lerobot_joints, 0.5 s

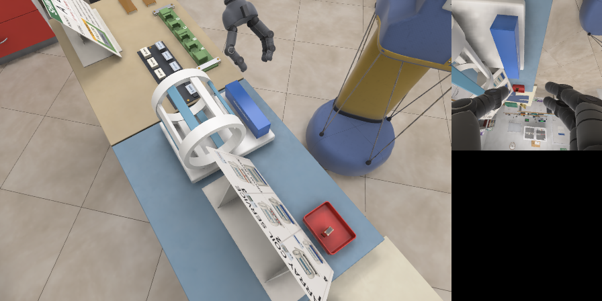R joints 29 128 -55 121 -7 41 -15, 505 -606 211, 49 56 -67, -77 64 -3, 65, tips 0 -45 176, 15 43 178, -15 43 178. Torso joints 612. Base. Camera 1131 -470 844, -41 -16 -90, -34 94 -1
{"j1.pos": 29.2, "j2.pos": 128.0, "j3.pos": -54.7, "j4.pos": 121.1, "j5.pos": -7.3, "j6.pos": 40.6, "j7.pos": -14.9, "grip.pos": 43, "thumb_x.pos": 0.0, "thumb_y.pos": -44.7, "thumb_z.pos": 175.9, "index_x.pos": 15.2, "index_y.pos": 43.3, "index_z.pos": 177.8, "middle_x.pos": -15.2, "middle_y.pos": 43.1, "middle_z.pos": 177.7, "t1.pos": 612.1, "forward.pos": 0.0, "left.pos": 0.0, "turn_left.pos": 0.0}

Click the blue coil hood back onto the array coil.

{"done": true}
